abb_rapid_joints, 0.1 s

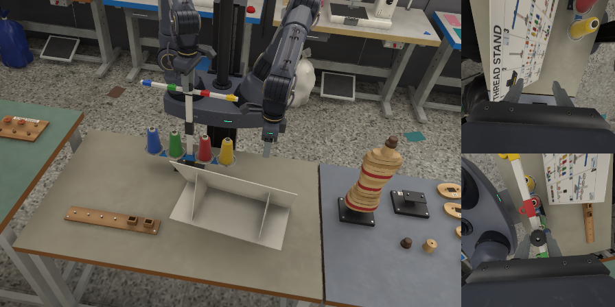R joints -97 21 -72 105 2 77 129, 324 -71 407, 0 0 -100, 97 -24 0, 31. L joints -17 24 -15 92 -16 67 -80, 477 223 318, 0 0 -100, -100 0 0, 60. Torso joints 570. Base. Camera 1329 175 1099, -71 -6 -70, -14 99 6
T_ROB_R: MoveAbsJ [-97.5,21.0,-72.2,104.7,1.9,77.2,128.5], vmax, fine, tool0;
T_ROB_R: g_MoveTo 31.3;
T_ROB_L: MoveAbsJ [-16.7,24.2,-14.5,91.5,-15.6,67.0,-80.4], vmax, fine, tool0;
T_ROB_L: g_MoveTo 60.4;
Set_torso [569.7];
Set_base [0.0,0.0,0.0];

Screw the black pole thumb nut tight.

T_ROB_R: MoveAbsJ [-100.7,26.9,-80.4,104.6,7.8,77.8,148.9], vmax, fine, tool0;
T_ROB_R: g_MoveTo 21.9;
T_ROB_L: MoveAbsJ [-16.7,24.3,-14.5,91.5,-15.6,66.9,-80.4], vmax, fine, tool0;
Set_base [0.1,0.1,0.0];
